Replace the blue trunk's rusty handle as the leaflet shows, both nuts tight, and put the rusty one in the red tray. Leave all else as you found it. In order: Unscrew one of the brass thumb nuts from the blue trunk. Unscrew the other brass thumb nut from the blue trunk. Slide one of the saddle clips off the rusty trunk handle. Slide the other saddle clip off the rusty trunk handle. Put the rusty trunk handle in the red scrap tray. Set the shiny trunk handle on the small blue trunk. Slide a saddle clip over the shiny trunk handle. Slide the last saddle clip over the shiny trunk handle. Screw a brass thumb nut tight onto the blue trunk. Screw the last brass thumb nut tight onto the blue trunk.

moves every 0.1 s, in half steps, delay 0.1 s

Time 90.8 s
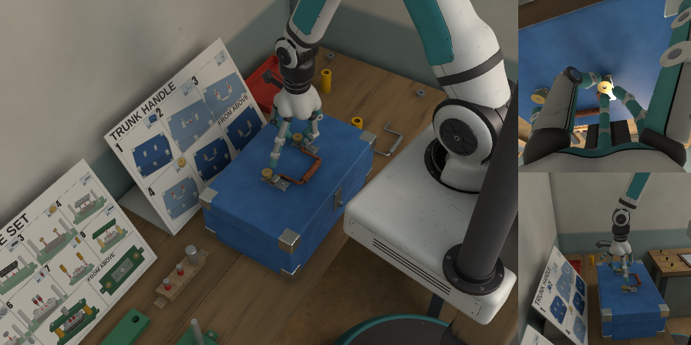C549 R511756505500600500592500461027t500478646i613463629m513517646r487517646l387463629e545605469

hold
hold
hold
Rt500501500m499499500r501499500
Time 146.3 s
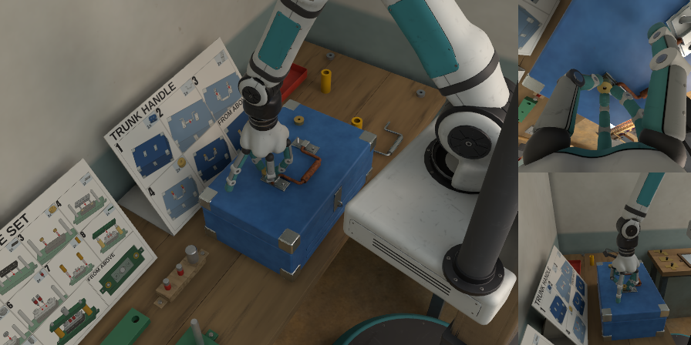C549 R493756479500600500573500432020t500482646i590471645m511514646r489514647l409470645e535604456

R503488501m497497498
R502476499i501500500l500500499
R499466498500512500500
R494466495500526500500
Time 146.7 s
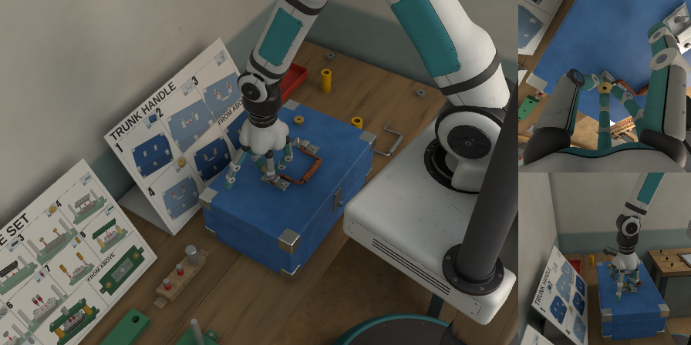C549 R492752478500600500571500429020t500482646i591471645m511514646r489515647l410471645e538602454

R479476490500552500500
R465490485500578500500t500507497i499500500m496496498r503494497
R463498482500590500500t500508496m495495497r504493496l501500501
R464500483500594500500
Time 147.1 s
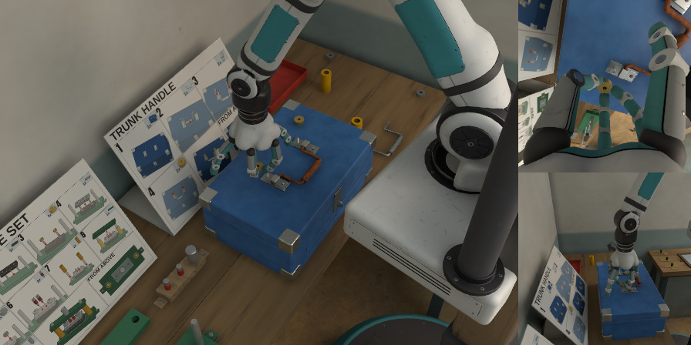C549 R486749475500600500527500404020t500482646i590471645m511514646r489514647l409470644e536602451

R467504484498596501500i499500500l501501501
R469512483498596501500
R474524487500592500500
R482536491500584500500
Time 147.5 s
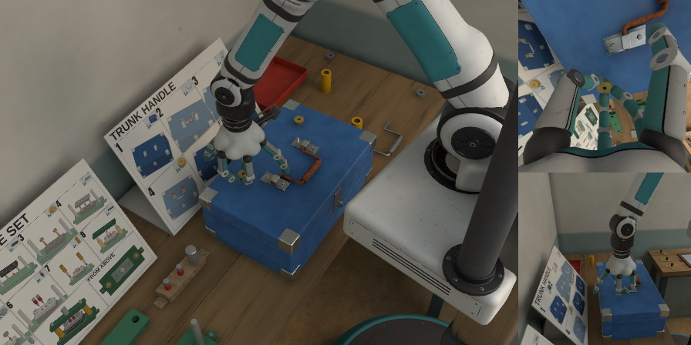C549 R478753472500600499457500410020t500482646i589471645m511514646r489514647l410471645e531605451

R492536496500558500500
R501528497500526500500
R503514501501508502500l501500500
Rt500505498m497497498r503495498
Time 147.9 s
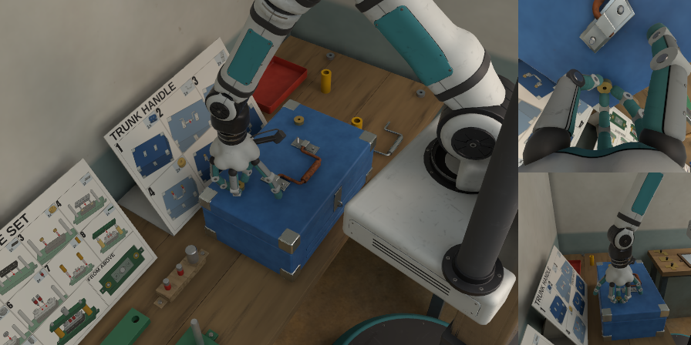C549 R477759471500600500434500425020t500482646i589471645m511514646r489514647l410471645e526609452

Ri501500500
Rt500505497l499499500
Rt500505497i501500500
Rt500502499m499499499r501498499
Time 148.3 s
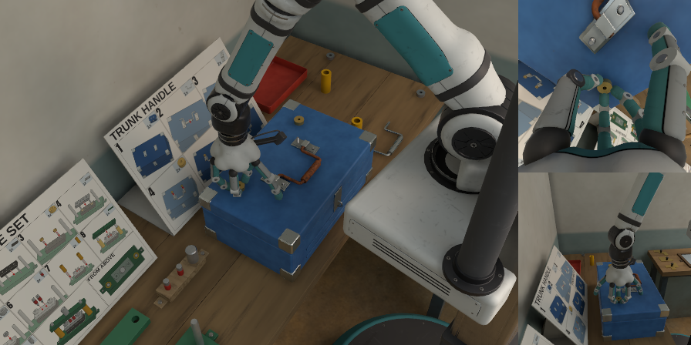C549 R477759471500600500434500425020t500482646i590471645m511514646r489514647l410471645e526609452

Rt500500501i499500500m500501500r500500499l501501500
Rt500499500r500501500
Rt500499500m500501500r499501500
Rm501501500r499501500
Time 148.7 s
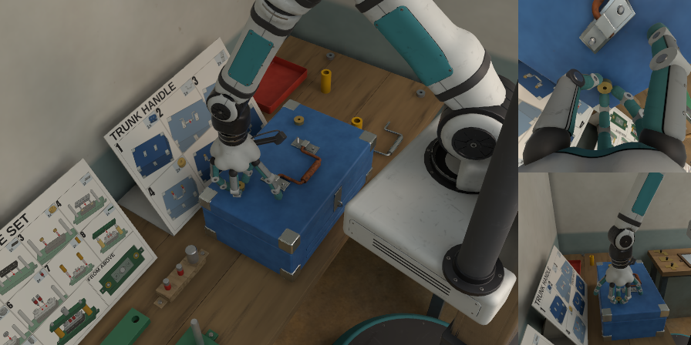C549 R477759471500600500434500425024t500480647i589471645m512516647r488516647l411471645e526609452

Rt500498500i502499499m501502500r498502500l498499499
Rt500495500i506498497m503504500r497505500l494498497
Ri512496493l488496493
Ri513496492r498503500l487496492
Ri516495490l484495489
Ri510497493
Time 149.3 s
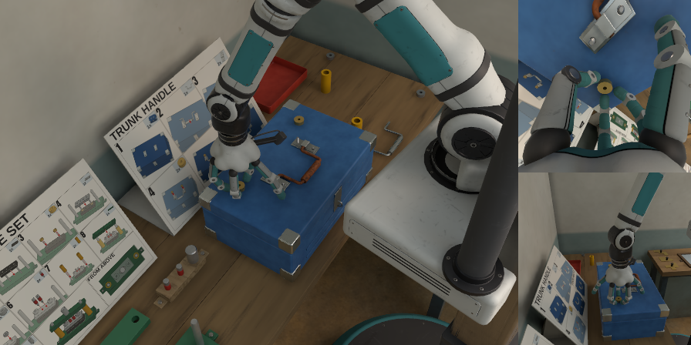C549 R477759471500600500434500425033t500475647i600467638m514519647r485520647l400468638e526609452

Ri508498494l491497493
Ri504499496l494498496
hold
hold
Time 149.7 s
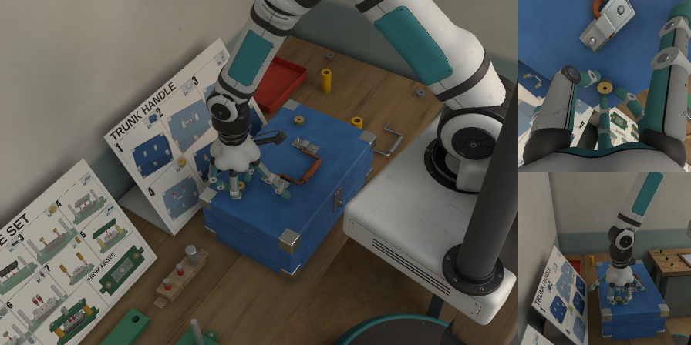C549 R477759471500600500434500425033t500475647i608465634m514520647r485520647l388464630e526609452

R504486499
R503470501
R503464501i502499498
R504468499
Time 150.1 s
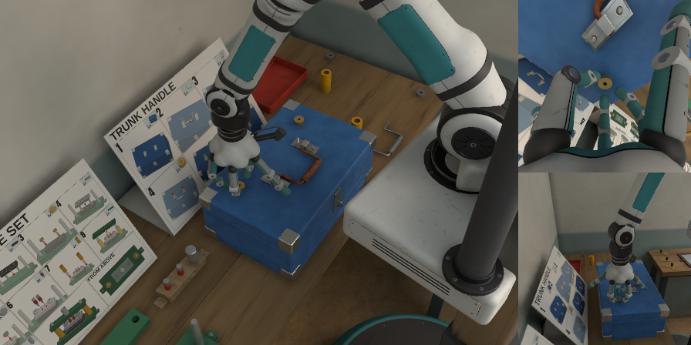C549 R477754471500600500434500425033t500475647i608465633m514520647r485520647l387464629e529606451

R504478499
hold
Ri504499496
hold
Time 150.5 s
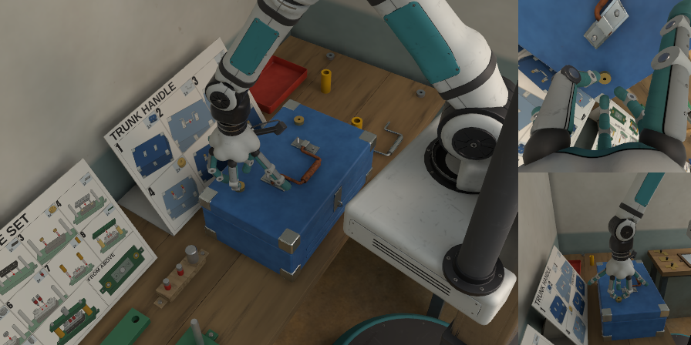C549 R477752471500600500434500425033t500475647i608465634m514520647r485520647l387464629e531605450

Ri503499498
Rt500494502m503505502r497504501
Rt500476506i504499496m514519506r487519505
Rt500456505i503499497m527538505r473537504
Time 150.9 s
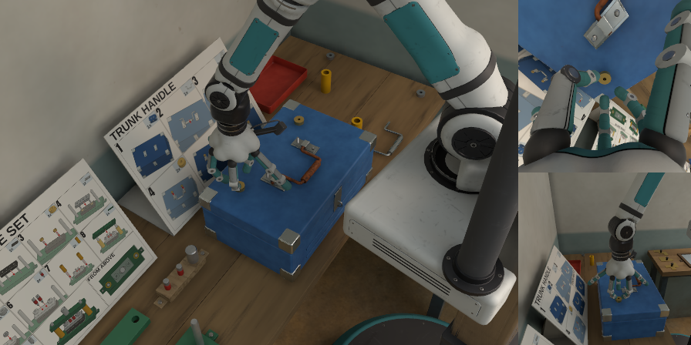C549 R477752471500600500434500425046t500468649i610464632m518525649r482525649l387464629e531605450

Rt500448500i503499497m533546499r467546499
Rt500456494m527537494r473537495
hold
hold
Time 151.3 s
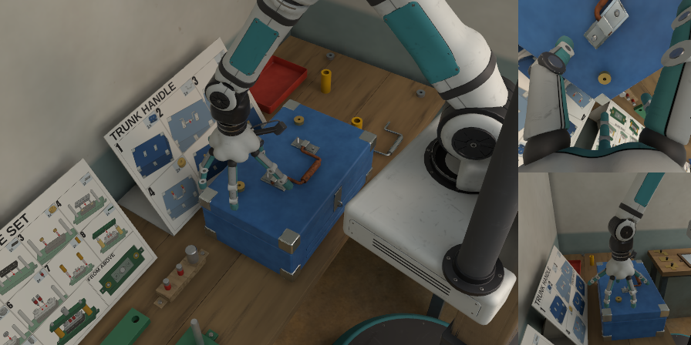C549 R477752471500600500434500425156t500413648i613463629m550569648r449570648l387464629e531605450

hold
hold
R511498502t500503501m500499500
R519498504t500512500m497496500r502497500
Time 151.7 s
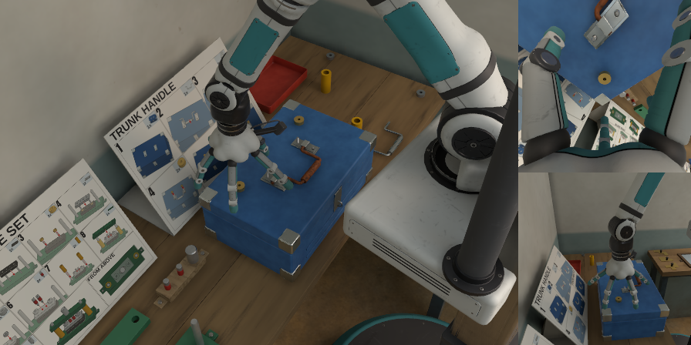C549 R478752471500600500434500425158t500410646i613463629m553572647r447572647l387464629e531605450

R522498504500498500500t500513500m495493500r504494500
R522498504t500510500m494492500r506492500
R522498504500496500500t500507500m494492500r506492500
R522498504t500505500m494492500r506492499
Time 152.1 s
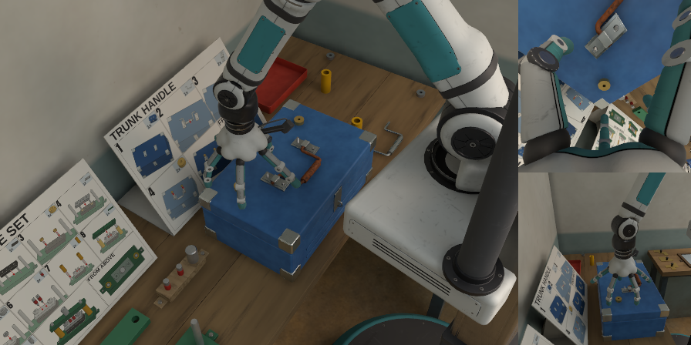C549 R482752472500600500435500424140t500424647i613463629m546563647r453564647l387464629e533604451

R522498504500496500500t500505500m493491500r506492500
R525498505t500504500m493491500r506492500
R525498505500496500500t500505500m493491500r506492500
R522498504t500506500m494491500r506491500
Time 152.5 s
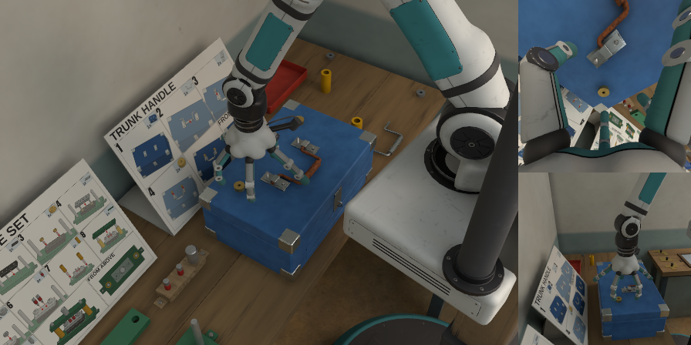C549 R487752473500600500438500422119t500430647i613463629m538553647r460555647l387464629e535602451

R522498504500496500500t500507500m493491500r506491500
R522498504t500508500m493491500r507491500
R522498504500498500500t500508500m493490500r507491500
R522498504500496500500t500508500m493490500r507491500
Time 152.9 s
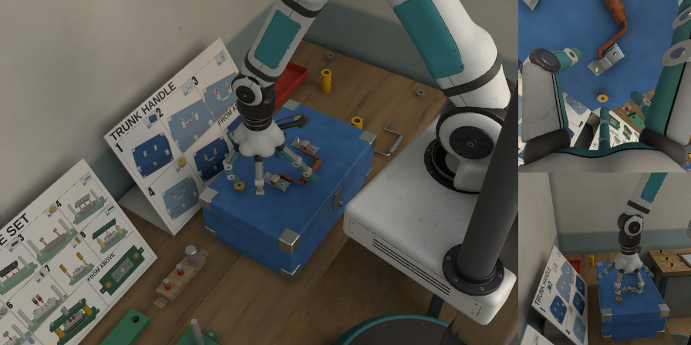C549 R491752474500600500439500421096t500439647i613463629m531543647r468544647l387464629e537601452

R522500504500496500500t500508500m493490496r507491499
R524502503t500508499m493490491r507490494
R522504504500498500500t500509499m493491488r507490490
R518508505500496500500t500510499m494491489r507491488
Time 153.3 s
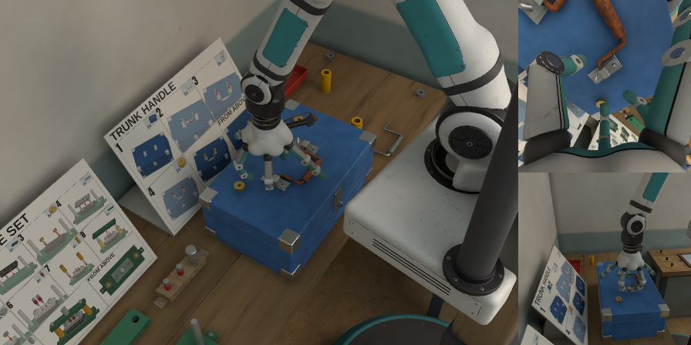C549 R495752475500600499441500419069t500449646i613463629m522530639r477532642l387464629e539601452

R514514503t500511495m494492493r506492490
R510514500t500511492m494491497r506492494
R506508501t500511490m496495499r506491498
R503502501t500510491m497496500r503495500
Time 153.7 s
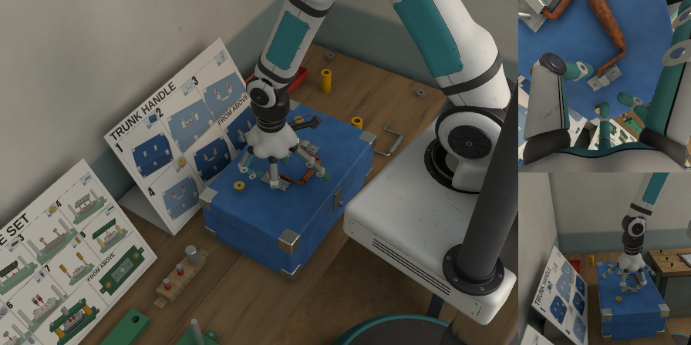C549 R497755475500600499442500418044t500463639i613463629m515521633r484523633l387464629e537602454

Rt500510494m498497500r503496500
Rt500509497r502497500
Rt500507499
Rt500506499
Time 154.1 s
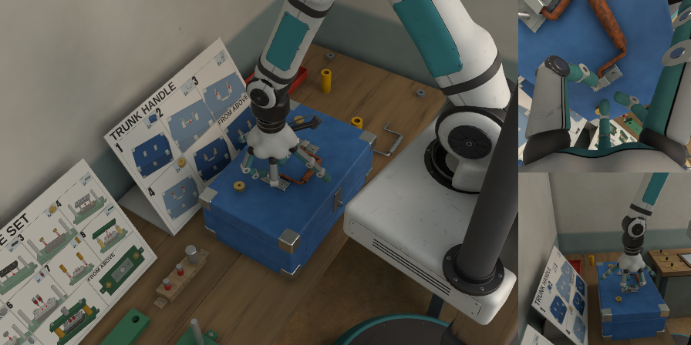C549 R497755475500600499442500418031t500474633i613463629m513518633r487518633l387464629e537602454

Rt500499499i499500501m499498499r502498499l501500501
Rt500500498i496501504m498497498r502497498l504501504
Rt500502500i501500500m500500501r500501500l500499500
Ri501500499m500501501l499500499
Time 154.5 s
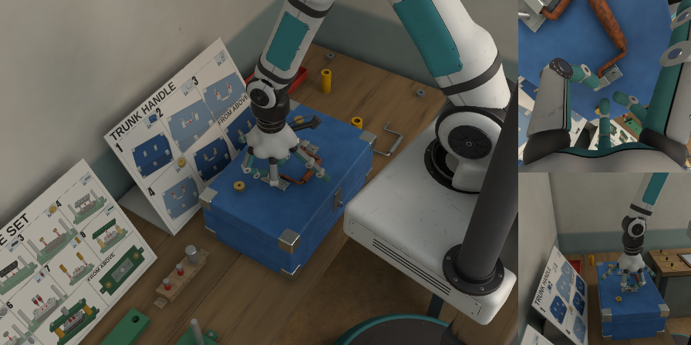C549 R497755475500600499442500418027t500476632i611464631m512516632r488516632l389464631e537602454

Rr499502501
hold
Ri503499497l498499498
hold
hold
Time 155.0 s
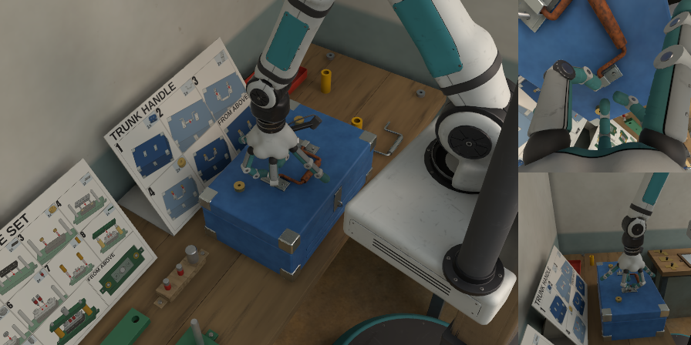C549 R497755475500600499442500418027t500478632i611464631m512518633r487518633l388464630e537602454

Rl499500499
Ri502499498
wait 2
R503512501i500500499
R504526499
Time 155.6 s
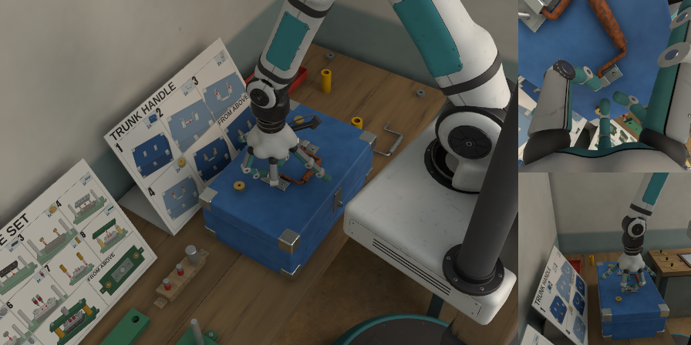C549 R497756475500600499442500418027t500478632i613463629m512518633r487518633l387464629e537603454

R504528499
R503522501i503499497
R503512501i504499496
Ri504499496
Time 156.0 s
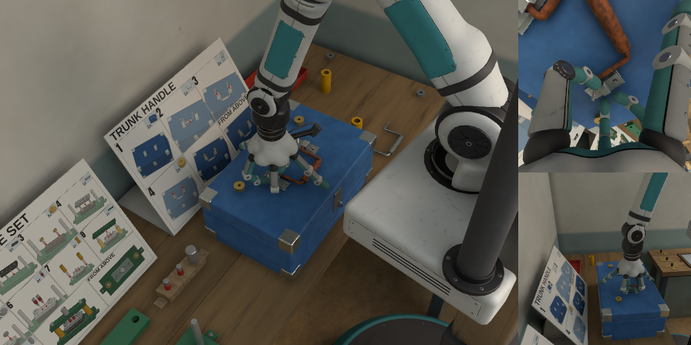C549 R497762475501600499442500418027t500479632i610464631m512518633r487518633l387464629e533606456

hold
Rt500499501
Rt500501501i503499497m499498500r501498500
Rt500504501m497496500r503496500
Ri503499497m497495500
Rt500505500m497495500r503496500
